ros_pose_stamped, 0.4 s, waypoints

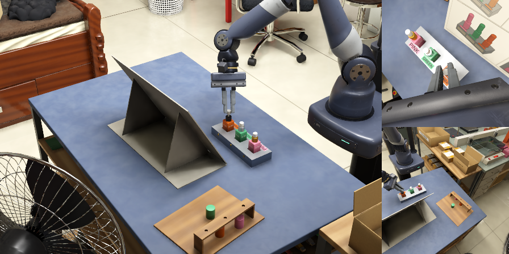R 444 -190 109, 30 43 -85, 82 -58 0, 12. Base. Camera 1508 997 1150, -50 -65 -57, -79 61 -1
pose: {position: {x: 0.4436, y: -0.1898, z: 0.1091}, orientation: {x: -0.854, y: -0.443, z: -0.243, w: 0.127}}
gripper: {position: 0.0124}
base: {forward: 0.0000, left: 0.0000, turn_left: 0.000}

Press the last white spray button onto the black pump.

pose: {position: {x: 0.4436, y: -0.1898, z: 0.1011}, orientation: {x: -0.854, y: -0.443, z: -0.243, w: 0.127}}
gripper: {position: 0.0000}
base: {forward: 0.0000, left: -0.0001, turn_left: 0.000}
